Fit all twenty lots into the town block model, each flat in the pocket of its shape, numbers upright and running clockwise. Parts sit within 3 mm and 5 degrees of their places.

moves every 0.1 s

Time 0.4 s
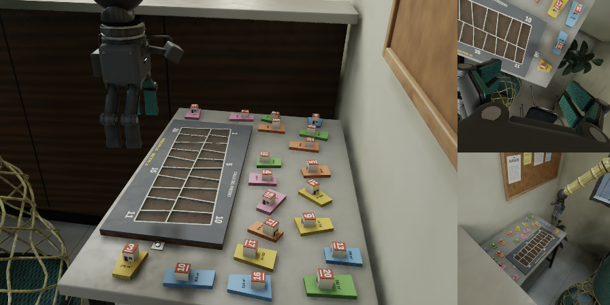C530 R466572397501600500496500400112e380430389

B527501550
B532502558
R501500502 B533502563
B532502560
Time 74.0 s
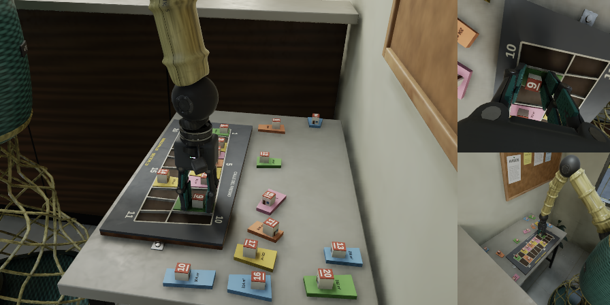C530 R487625420501600500401501515040e454453430

R500494500
R500486500
R501476500
R503471499e481480506
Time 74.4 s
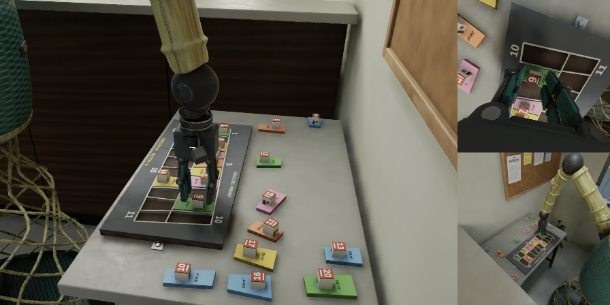C530 R488618419501600500401501515040e450449432

R514478493e489489502
R528489486e501501498
R541497479500499501500e511511494
R550501475e517518492
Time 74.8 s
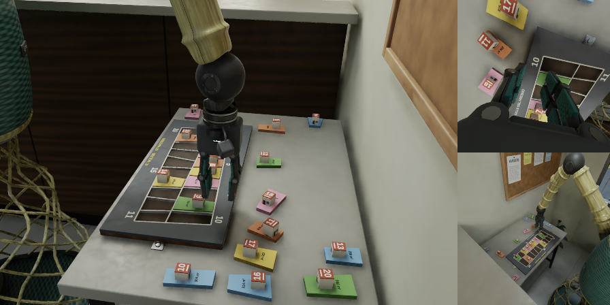C530 R499613414501600501401500515040e449448431

R552502474499499500500e519522490
R552501473e519523488
R553501473500499499500e520524488
R553502474500499499500e520527488
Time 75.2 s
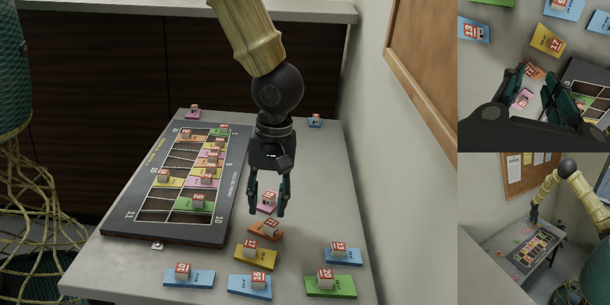C530 R525614401500600500401500513040e458458426

R553502474500499500500
R552502473500499500500
R550502474499499499500
R545502477499499499500
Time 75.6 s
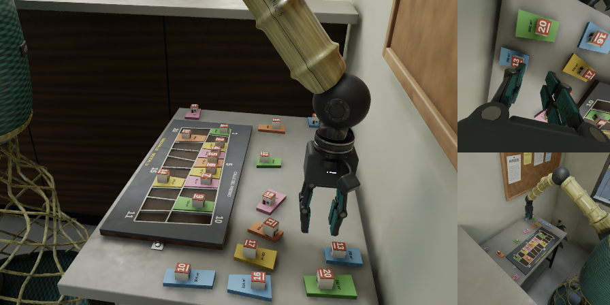C530 R548615389499600500401499512040e467472421

R532501484
R518500491
R506499497
hold
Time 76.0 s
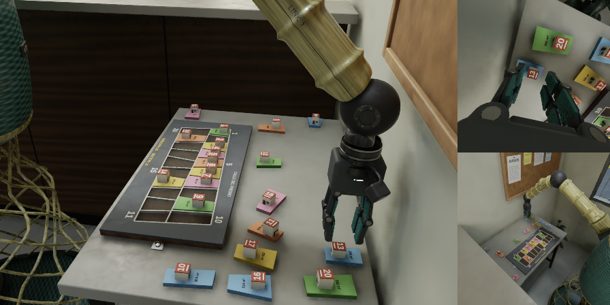C530 R555615386499600500401499511040e470480418

hold
hold
R500502501
R501506501
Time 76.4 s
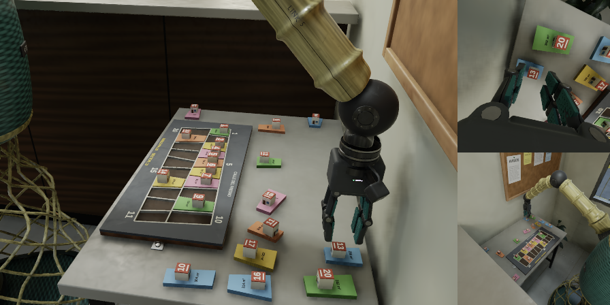C530 R555615386500600500401500511040e471480418

R501513501
R500518500
R500520500
R499520501
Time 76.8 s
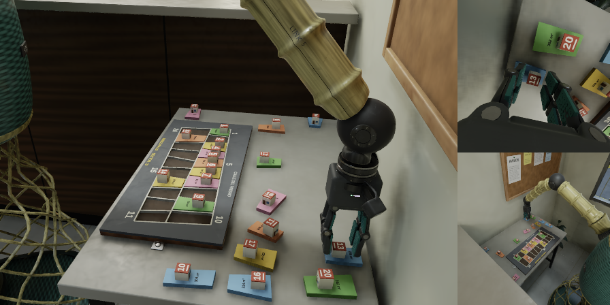C530 R556624386499600500401499511040e473485418

R499514501
R500507501
hold
R499500500
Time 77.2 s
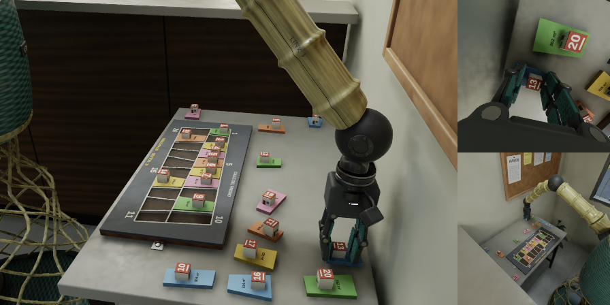C530 R556627386500600500401500511040e474488418

R499500500500500500460
hold
hold
hold
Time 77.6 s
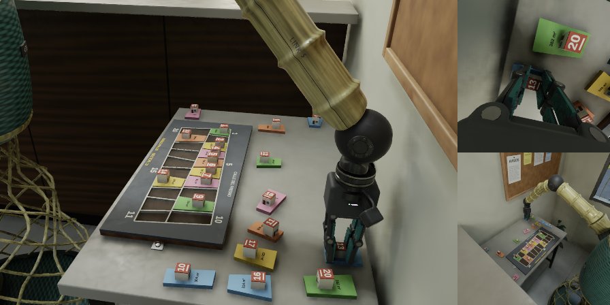C530 R555627386500600500401500511023e474488417

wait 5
R499499501
hold
hold
hold
R500493500
R498486501
